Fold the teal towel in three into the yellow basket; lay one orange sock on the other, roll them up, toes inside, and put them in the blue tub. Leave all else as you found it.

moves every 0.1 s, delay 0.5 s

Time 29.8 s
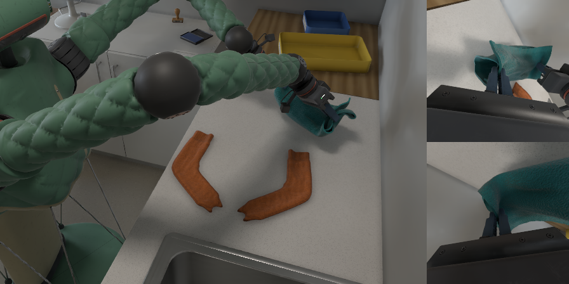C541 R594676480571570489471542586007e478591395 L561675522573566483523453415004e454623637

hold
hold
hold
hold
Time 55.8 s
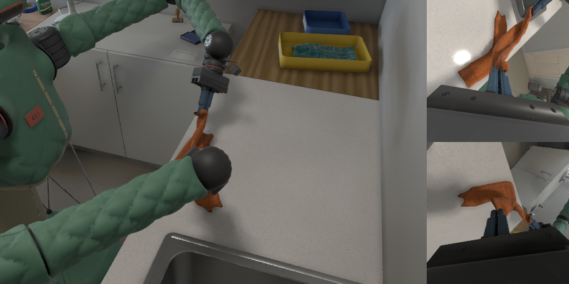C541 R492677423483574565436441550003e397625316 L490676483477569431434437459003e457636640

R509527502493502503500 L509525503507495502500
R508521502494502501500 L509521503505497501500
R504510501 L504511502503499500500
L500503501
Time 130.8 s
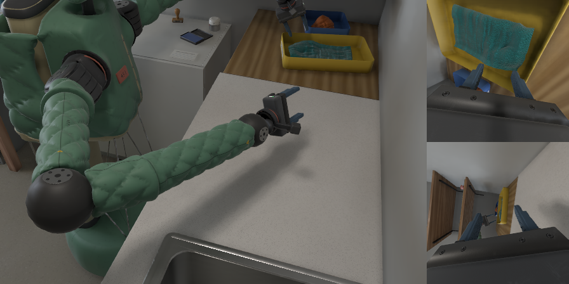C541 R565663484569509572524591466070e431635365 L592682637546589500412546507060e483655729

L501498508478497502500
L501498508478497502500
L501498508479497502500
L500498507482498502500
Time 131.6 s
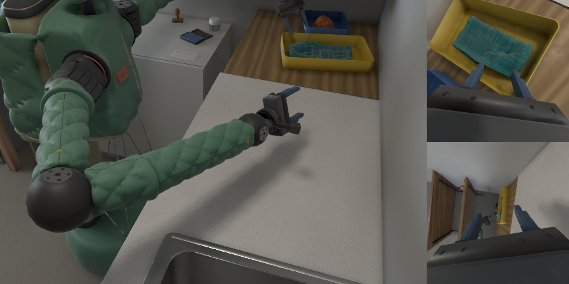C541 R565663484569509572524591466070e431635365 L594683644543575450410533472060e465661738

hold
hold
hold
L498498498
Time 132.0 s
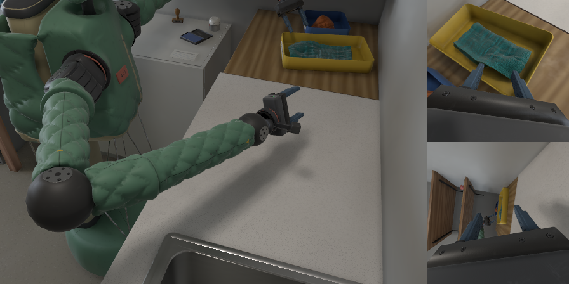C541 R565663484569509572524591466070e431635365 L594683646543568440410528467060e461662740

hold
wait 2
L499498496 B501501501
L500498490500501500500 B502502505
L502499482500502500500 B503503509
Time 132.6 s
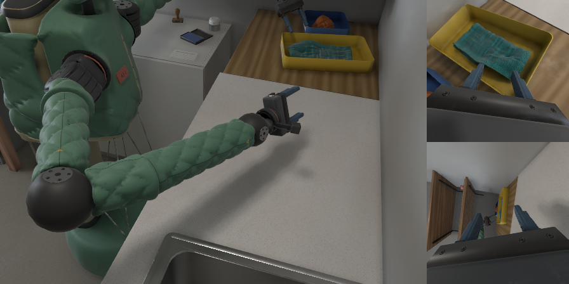C541 R565663484569509572524591466070e431635365 L594683645543568441410528467060e461662740

L502499475500503500500 B505505514
L502499469500503500500e525499490 B507507517
L502499468500503500500e525498489 B507507519
L502498468500504500500 B507507519
L501498469500504500500 B507507518
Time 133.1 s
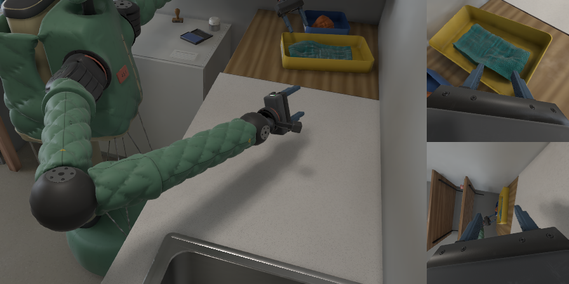C541 R567663487568509573525591466070e434635367 L594683644543568441410528467060e462662740

L501498475500503500500 B505506515
L500498480 B504504512
L499497489500501500500 B503502507
hold
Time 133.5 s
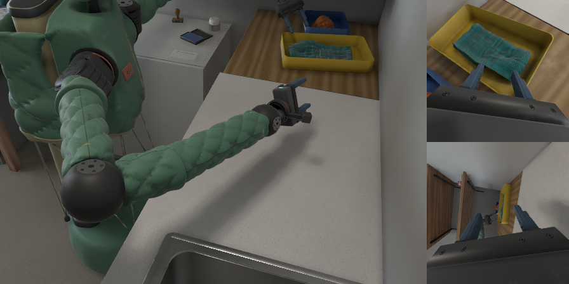C541 R574663500564509576526591468070e448635372 L594683645543568441410528467060e464662744

hold
hold
hold
hold
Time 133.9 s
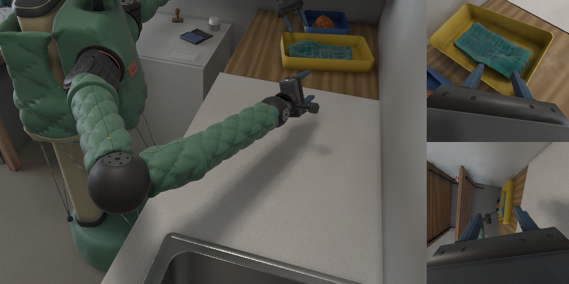C541 R577663508561509579527591469070e456635376 L594683646543568441410527466060e465662746

R505500510498500501500 L499499498501498502500
R511501521495499503497 L499498495502495504500
R518504533492499506500e543497520 L499498492502493506500
R523504540491499507500e551505525 L498498491502491508497
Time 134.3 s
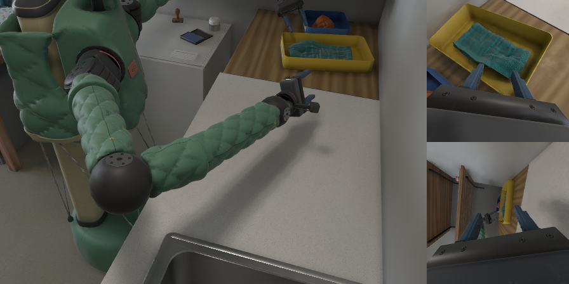C541 R577663508561509579527591469070e456635376 L594683645543568441410527466060e465662746

R526505544490499507500e555495532 L497498489503489509500
R526504544490498507496e553478539 L497498487504488510500
R525503545489499507500e552476543 L497497486505487511500
R526504546489499507500e552479547 L496497485505485512500
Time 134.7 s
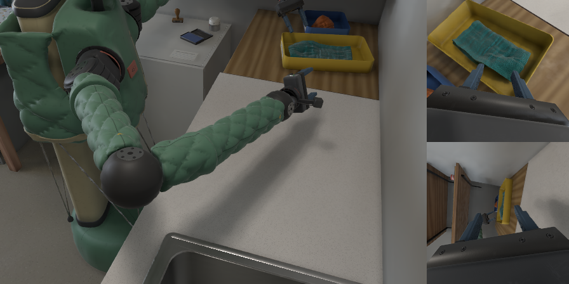C541 R584664518559519578522589461067e465633380 L594683643542573446411522460060e467661745

R526506545489499507500e550483549 L496498484505484512500
R526507544489498507496e548488551 L497499484506484511500
R525507543490498507500e545492552 L497500485506484510500
R526507544490498508500 L496499484506484510497
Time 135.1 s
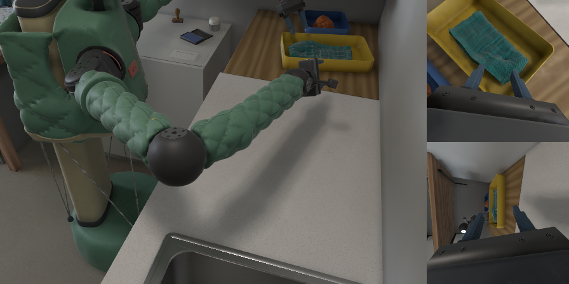C541 R594667534555535576515585450063e486627394 L594683638540581456416513447057e474658741

R526508543489499507500 L496501485506484510500
R525509543489499507496e541501560 L497501484506483509500
R525509542490498507500e538503562 L497502485507483507500
R525509542490498507500 L496502485507483507500
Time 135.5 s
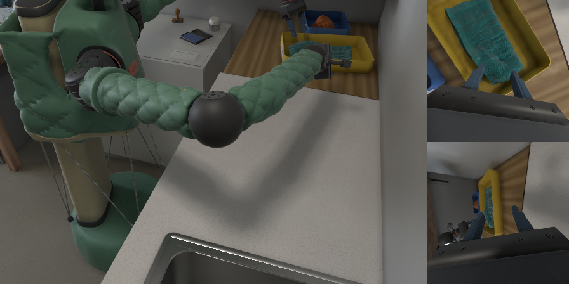C541 R608671557547554570507576436059e505620415 L592683632534590474432504427057e484653735

R525509542490499507500 L496503484507483506500
R525510541490499507496 L496503484507483506497
R525511541490498507500e528515573 L496504486507484505500e525491476
R524512541489498507500 L496503487507485504500
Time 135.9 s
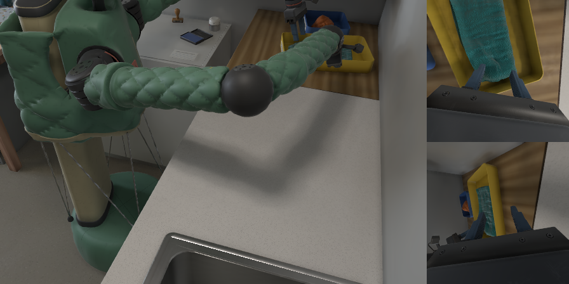C541 R618675573539568562501567426055e521618438 L592685626527596488449504414054e494649727

R523510540490499506500 L497501489506488503500
R522509537491499506497 L497501490505490503500
R518508529493499505500 L497501493504492502500
R512505520495499503500e506519554 L497501494503494502500
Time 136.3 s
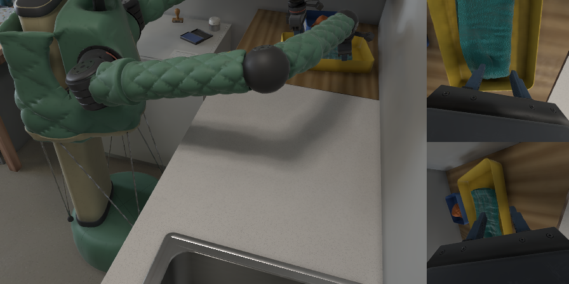C541 R631681594527582550496553415051e533621466 L590687620519598506474511404051e504645718

R506501508 L498499496
R501497501499500499500
hold
hold
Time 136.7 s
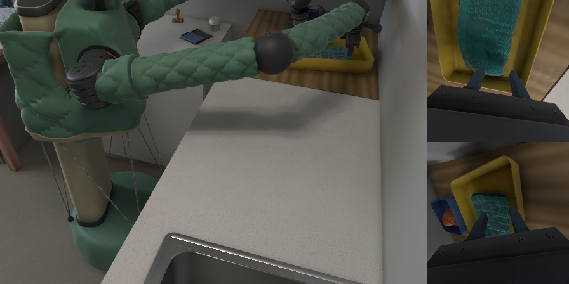C541 R640686609518590540494542409048e539627494 L590689617513598515487517402051e510642712

L499499499
hold
R499499498 L499499499
R499498496 L499499499
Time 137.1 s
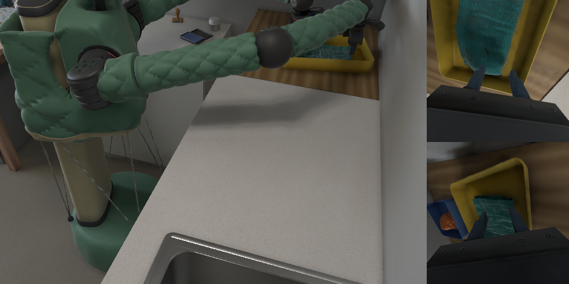C541 R641685610518590539494540409048e539627500 L589688616513598516489517402051e511642711

hold
hold
hold
R498506499496501502500 L500504500500500501500
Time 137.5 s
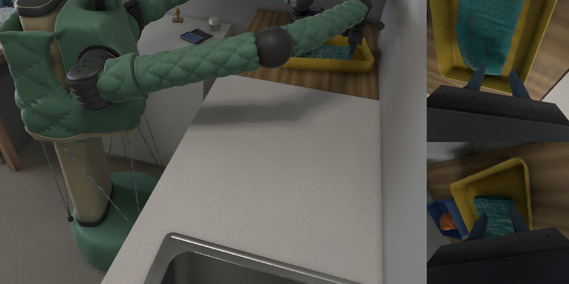C541 R641686610518590539494540409048e539627500 L590689616512598516489517402051e511642711

R497513499493501504500 L500510501500500503500
R497517500491501505500 L500515501501500504500
R497517499490502506500 L500515501501501504500
R497517499490502506500 L500514500500501503500
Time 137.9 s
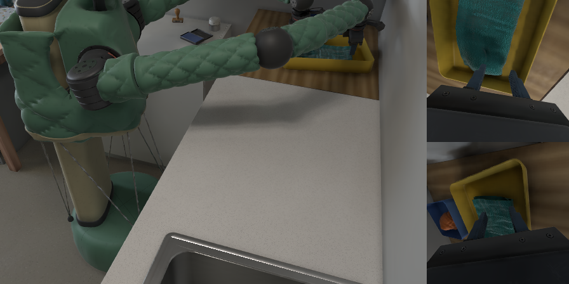C541 R641686610518590539494540409048e539627499 L590689616512598516489517402051e511642711

R496516499491501505500 L500512500500500503500e505508496
R496514499493501503500 L499511500500500502500e504507497
R498511498495501502500 L499508499499500501500e503508498
R499508498497501501500 L499507499e503510498
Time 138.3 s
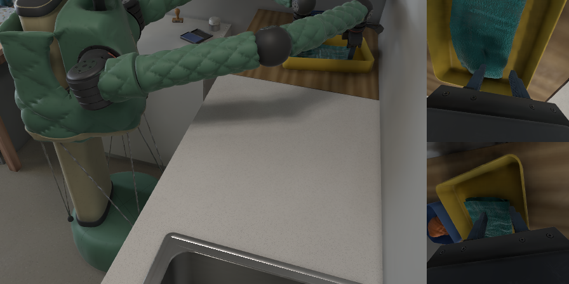C541 R641694610511596525489526404048e540630509 L590696617507598516487517402051e512645710

R498508499497500501500 L499507499498500500500e502510499
R498508499 L499507499498500500500e502509499
R498507499498500500492 L499506500498500500491e502508499
R499504499500500499500 L499503500501500500500
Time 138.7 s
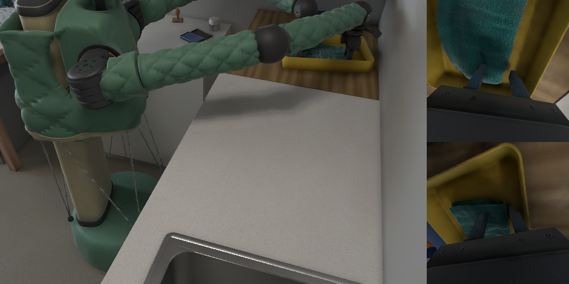C541 R640700610506598516486517402048e540634517 L590700617504599516486516402051e513647710

R499501502503500499484 L500501502503500500487
R500501501504500500500 L500501502504500500500
R500501502504500500490 L500501503504500500490
R499500504505500499490 L500501504505500499490
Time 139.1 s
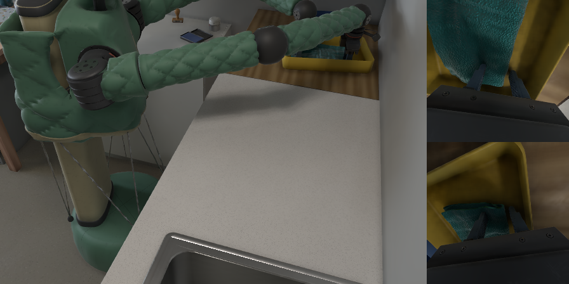C541 R640704610505599513486514402048e540636520 L590704617504599513486513402045e512649711

R499500504505500499490 L500500504505500499490
R499500503 L499500503
R499500502499500500490 L499501503499500500494
R498500502497500500490 L499500503497500500500
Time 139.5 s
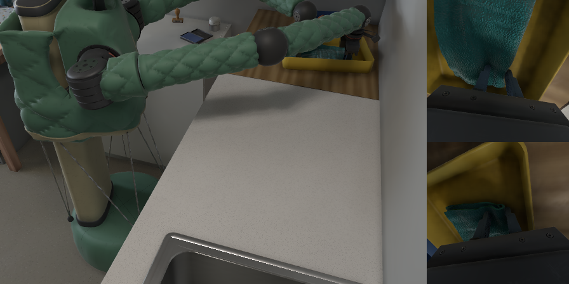C541 R640704611506598519486520403022e540637518 L591704619504598519486519403023e513648710

R498501502497500500493 L499501503497500501494
R499501502497500500494 L500501502497500501494
R499501501497500501500 L500501502497500501495
L499501501498500500495
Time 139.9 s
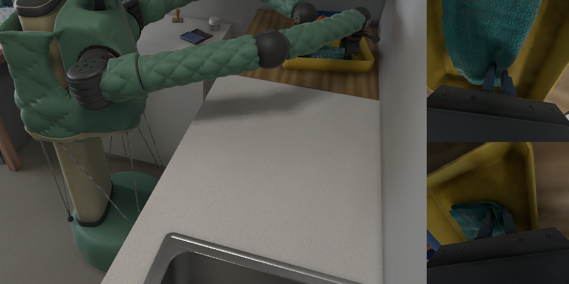C541 R641703613507597522487522403013e541637518 L591703620505597522487522403012e513647710

L499501500
hold
hold
hold
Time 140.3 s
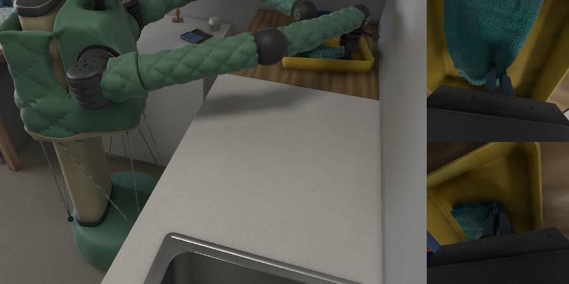C541 R641703613506598517486518403008e540638522 L591703621504598517487517402008e511649711

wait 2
R499496502502500498500e498506510 L499494503494501500500
R499490504505500496500 L500487505488501499500
R499485505506499495500 L499482507485501499500
R499482505507499495500 L499479507484501499500e483505517
R499482505507499496500 L499480507483501499500
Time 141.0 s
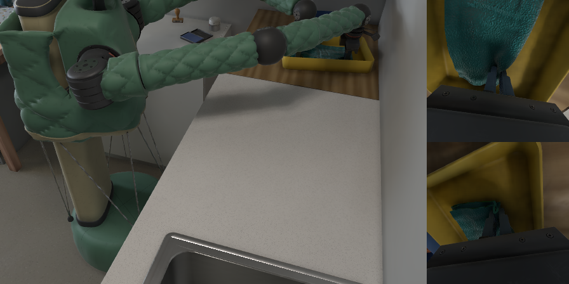C541 R641703613506598517486518403008e540638522 L591703621505599517487517402008e511649712

R499482505507499496500 L500481507483502499500
R500483507508499495500 L500483509481502499500
R500483509510499494500e503505498 L500483511478502499500
R500483512511499494500 L500484514477503500500
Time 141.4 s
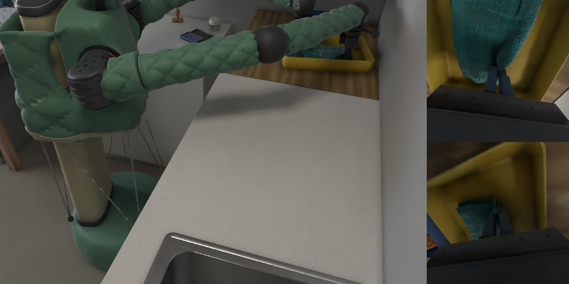C541 R641698617512596526489527404008e540634517 L592696625506600494485495401007e504650719

R501480514513498494500 L500483514477503500500
R501482517513497494500 L500485514478503500500
R502483517512498494500 L501485515479503500500
R501484517511498495500 L501484518481503500500
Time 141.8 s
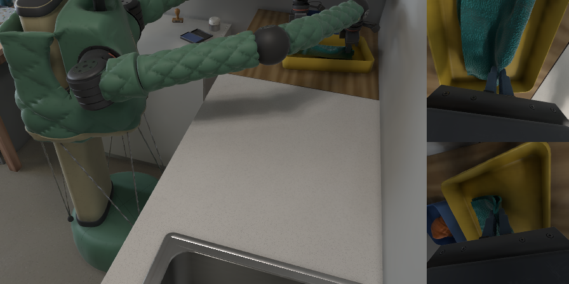C541 R642692620518592536492537408008e540631511 L592690628506595469483471406007e494655728

R501485518510498495500 L501484520483502500500
R501486519508498495500e502515518 L502485522485502501500e494509504
R500488519507498496500e502514522 L502487523488502502500
R500489516506499497500 L502487522490502501500
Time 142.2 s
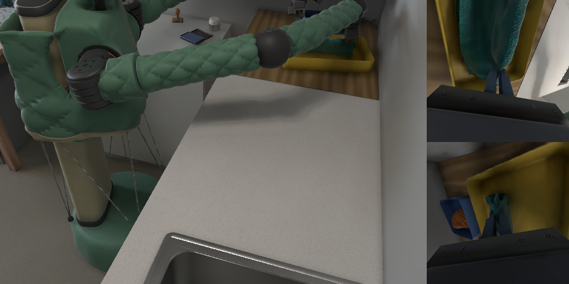C541 R643685627524582552499553415008e540633506 L593684635504580440479442421007e485661735

R501492511504499497500 L501490517491502501500
R500494505503499498500 L500494509
L499496502
hold
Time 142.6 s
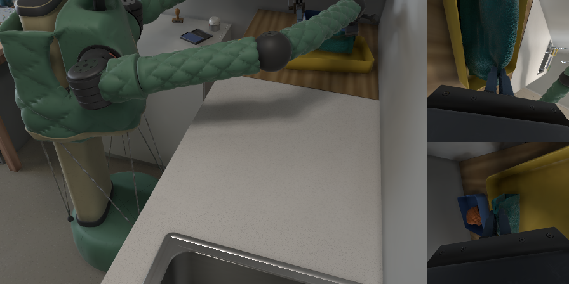C541 R644680635527574562505563422008e541635508 L594678645501565424478426436007e479664738

R498497499
hold
L499498500499500500500
R498498500
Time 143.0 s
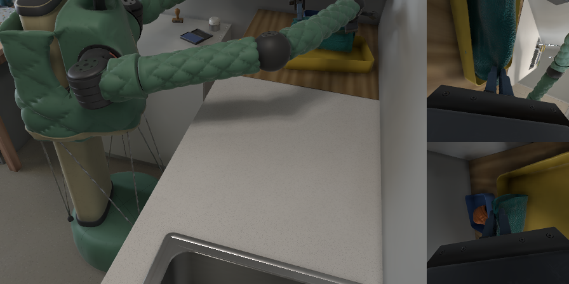C541 R645678639528571565507566425008e541636509 L595676650499559420478421442007e478666739

hold
R498497499 L499498498
hold
hold
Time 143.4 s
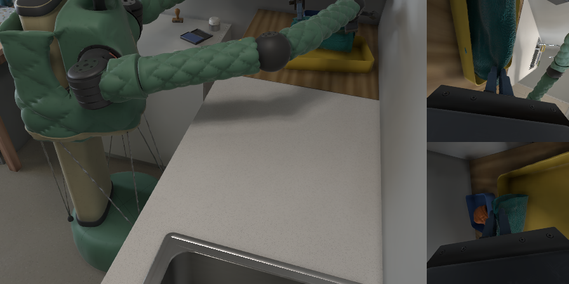C541 R644678639528571565507566425008e541636509 L594676651499559419478421443007e478666739

hold
hold
R497501493498501501500 L498503491505499499500
R496505486496501503500 L497508483511498498500
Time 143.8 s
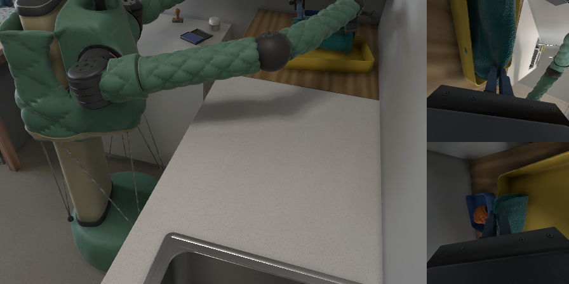C541 R644678639528571565507566425008e541636509 L595676650499559419478421443007e478666739

R496507482495501504500 L496509478515498498500
R497509482495501504500 L496510478516498498500
R497511483494502504500 L496512479517497498500
R497512484492502504500e500505516 L496512481519497498500e518488489
R496512485491501504500e499504519 L496512482521497499500
R496512485491501505500 L496512482522497499500
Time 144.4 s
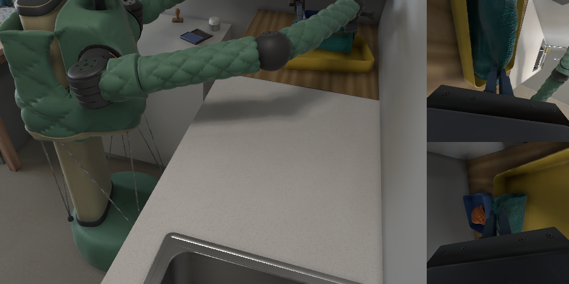C541 R644680636527574562504563423008e541635508 L594679646501567426478428434007e480664738

R497513484491502505500 L496513482523497499500
R497513485491502504500 L497513483524497499500
R496512486492502504500 L497512483523497499500
R497510488493501504500 L497511484521497500500e530489475
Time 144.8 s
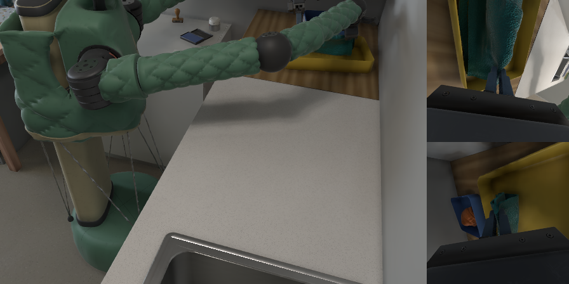C541 R643685629523581553499555417008e541633508 L593685638506584446479448417006e486659734

R497508489494501503500 L497509487517498500500e526490477
R496507490494501503500 L497509489514499500500e522494480
R497508490494501503500 L497509489512499500500e521497480
R497507490495500503500 L497508489511499501500
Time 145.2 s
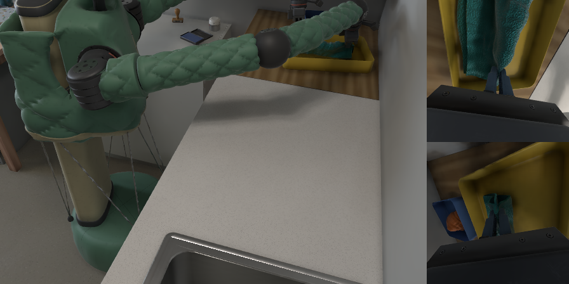C541 R642692623518589542493544410008e540633510 L592691630509597478483479404006e496653726

R497508489495500503500 L497509489511499501500
R498507489494501503500 L498508489511499501500
R497507490494501502500 L497508489510499501500
R497506492495500502500 L497506490509500501500
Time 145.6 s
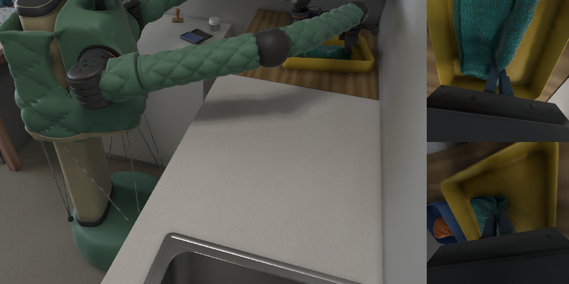C541 R641696619514593534490535407008e540634513 L591696625509600501486503401006e504649719

R497503494 L498503493506500500500
L499500497503500500500
R499499498
hold
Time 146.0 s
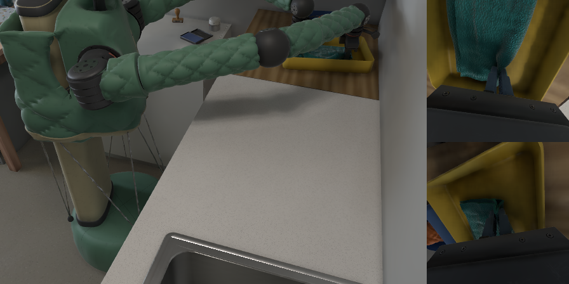C541 R641701614510596525488527404008e540635514 L590701620507598518487519403006e511647712

hold
hold
hold
hold
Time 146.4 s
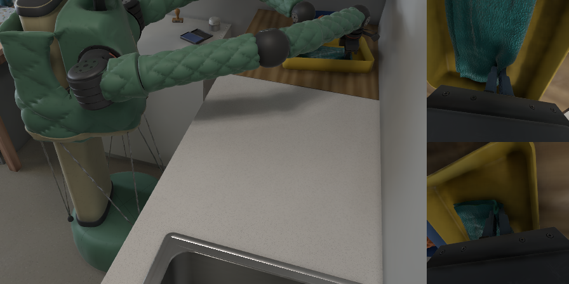C541 R640702613509597523488524404008e540635515 L590702619507597524487524404006e513647709

R498499498 L499499498500500500505
R498499497500500500503 L499499497500500500507
L498499496
R498498497500501500508 L498498496500500500507
R498498497 L498498496
R498498496500500500506 L499498497500500500507
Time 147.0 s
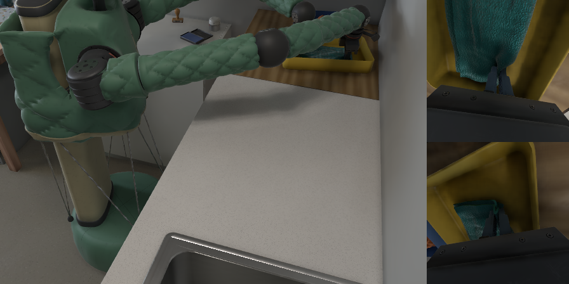C541 R640702613509597523488524404008e540636515 L590702619507597523487524404006e513647709

L499498497
R499498497500500500505 L499498496
R498498497 L498494496501500499500
R498498497500500500503 L498489497502500498500
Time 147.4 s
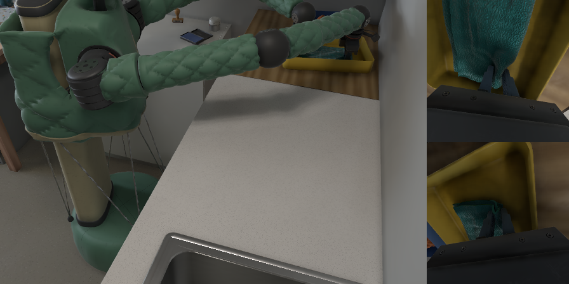C541 R640702612509597524487525404016e540635514 L590702618506597523487524404020e514647708

R498496497 L499483497502500496500
R498495497500500499500e500507512 L499480498502500495504
R498490497501500498500e500503508 L498480499500500493500e498493501
R498485497502500497500e500502503 L498482500497501491500
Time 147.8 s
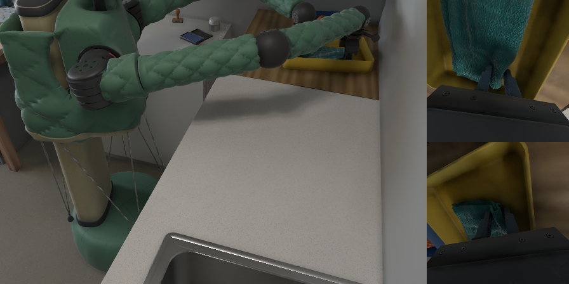C541 R640702611508597523487524404027e541635513 L590702617507597523487524404027e514647708

R499482497503500497500e500502501 L497484501495502489500
R499482498503499497500 L497487502493502488504
R499481499505499496500 L497488502491502487500
R499481497506499495504 L497488502491502486500
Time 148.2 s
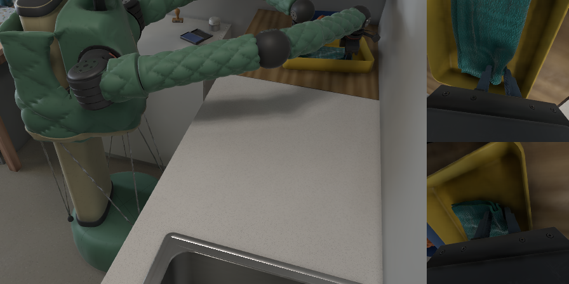C541 R640701611509597523487524404030e540633512 L590696616512596526488527404031e513643708

R499479496508499495500 L497487501491502486500
R499477497510499495500 L496487501492502487504
R499481497510499495500 L497488501492502488500
R499485497508499496500e502507492 L497490501493502490500
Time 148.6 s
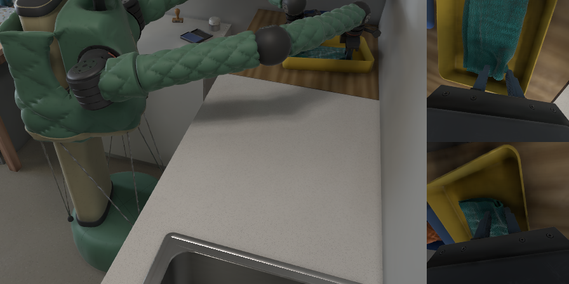C541 R640693610514595529490530405030e540629506 L589689617531594515490519402035e506643716

R499491499 L498494501496501494500
hold
hold
hold
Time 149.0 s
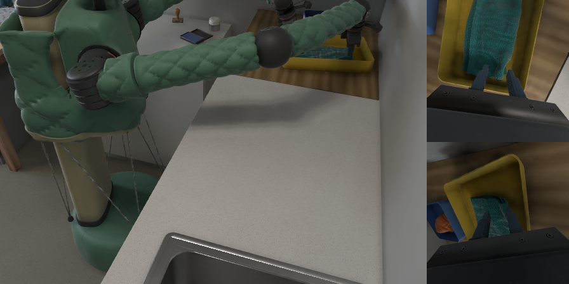C541 R640685609521589541494543410034e539627495 L588685618549587503490509401039e497647725

hold
hold
R498497498 L498497499
hold
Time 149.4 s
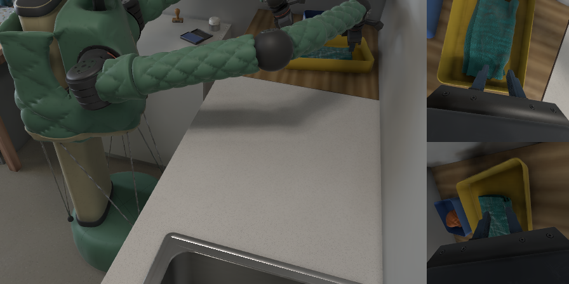C541 R640683609522587544495546411034e539626494 L587683619553585499490506401039e495648727

R498498498
L499498499
hold
R499498499
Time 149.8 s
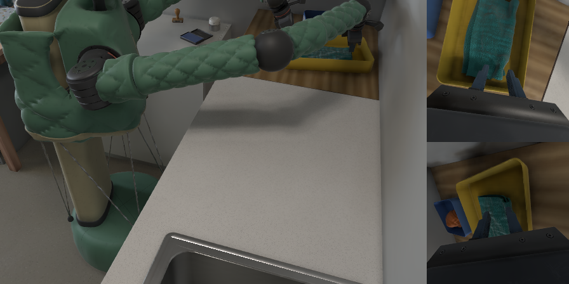C541 R640683609522587544495546411034e539626493 L587683619553585499490506401039e495648727

R500502503498500500490 L500503502502500505485
R501509509492501501500 L502511507505499513500e514497488
R503515516487502503476 L503518512508498520468e520496483
R504516520485503504500 L504520515509498524500e524497479
R503517518486502504490 L503520513509498522484
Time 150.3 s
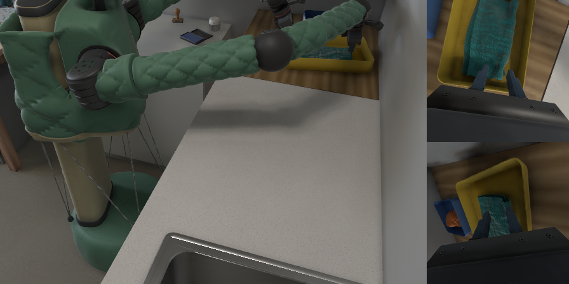C541 R640683609522587544495546411034e539626493 L587683619553585499490506401039e495648727

R501515513488502504500 L501517507508499517500
R500514506492502504500 L499515500506499512500
R498514500498501504500 L498513495504499508500
R497513494501500504500 L497510491503500504500
